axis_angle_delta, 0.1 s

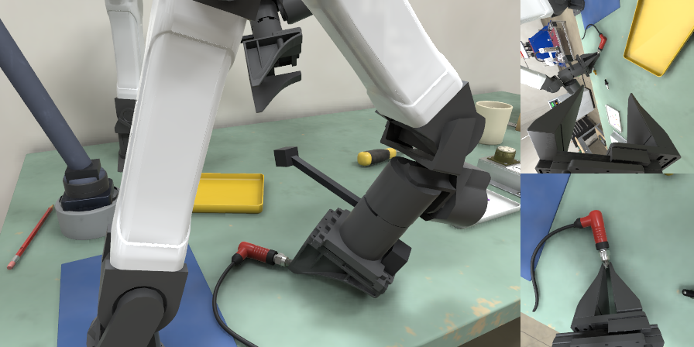R 268 -208 814, -30 31 -90, 72 69 0, 9. L 290 53 979, -5 -76 -65, 27 62 -74, 75. Camera 107 -576 1124, 26 87 -41, 96 -29 0

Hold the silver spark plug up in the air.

right position: 0.0 0.0 0.0; rotation: -0.09 0.96 -0.25 0.1; gripper: 0.4
left position: 0.0 0.0 0.0; gripper: 4.2
